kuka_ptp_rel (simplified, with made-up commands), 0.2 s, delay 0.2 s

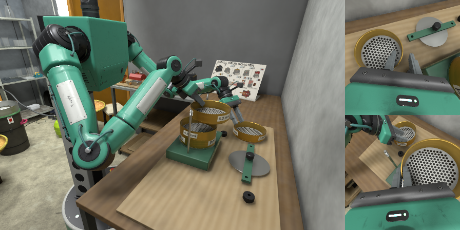R joints 37 29 -36 124 -141 87 20, 579 -98 212, 57 39 -72, 57 -82 1, 5. L joints 43 9 -36 79 -142 66 -8, 758 7 101, 51 -48 -72, -69 -73 0, 34. Torso joints 680. Base. Camera 610 -815 467, -19 89 -41, 98 22 3

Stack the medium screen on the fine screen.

R: PTP_REL {A1 -1.48, A2 0.29, A3 -0.69, A4 0.93, A5 -1.36, A6 -0.65, A7 0.46}
R: GRIP(0.0)
